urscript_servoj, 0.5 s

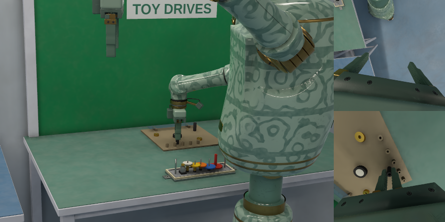R joints -20 49 16 78 79 -87 1, 231 -595 842, -1 0 -100, -7 100 0, 13. L joints 135 42 -115 94 159 -115 84, 443 241 1336, 0 0 -100, 0 100 0, 110. Torso joints 467. Base. Camera 367 1529 1550, -4 -96 -27, -100 3 3
servoj([-0.3410, 0.8469, 0.2742, 1.3657, 1.3812, -1.5227, 0.0206]) # right
rq_move(225) # right
servoj([2.3634, 0.7289, -2.0097, 1.6349, 2.7830, -2.0114, 1.4713]) # left
rq_move(0) # left
set_torso([0.467])
set_base([0.000, 0.000, 0.0000])

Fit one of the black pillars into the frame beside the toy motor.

servoj([-0.4024, 0.8714, 0.3050, 1.4697, 1.4165, -1.5661, 0.0971]) # right
rq_move(255) # right
servoj([2.3635, 0.7297, -2.0098, 1.6353, 2.7829, -2.0116, 1.4711]) # left
set_base([0.000, 0.000, 0.0002])
